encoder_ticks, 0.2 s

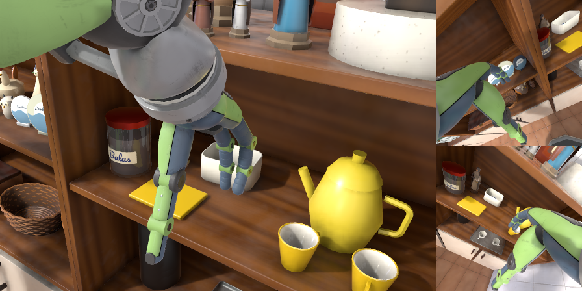R joints 18 -15 -6 92 -2 62 -31, 426 -520 172, 0 0 -100, 100 0 0, 118, tips 15 -28 141, 23 110 144, 6 110 144. L joints -47 6 6 102 -45 68 62, 441 -5 142, 0 0 -100, -100 0 0, 118, tips 15 27 141, 23 -110 144, 6 -110 144. Torso joints 403. Camera 165 -686 408, 77 44 -46, 52 -85 6
2252,1877,1979,3089,2026,2754,1698,118,15,-28,141,23,110,144,6,110,144,1513,2117,2113,3213,1539,2822,2755,118,15,27,141,23,-110,144,6,-110,144,403

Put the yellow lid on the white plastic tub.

2249,1879,1982,3076,2024,2766,1703,118,15,-28,141,23,110,144,6,110,144,1513,2118,2116,3201,1542,2832,2748,118,15,27,141,23,-110,144,6,-110,144,379
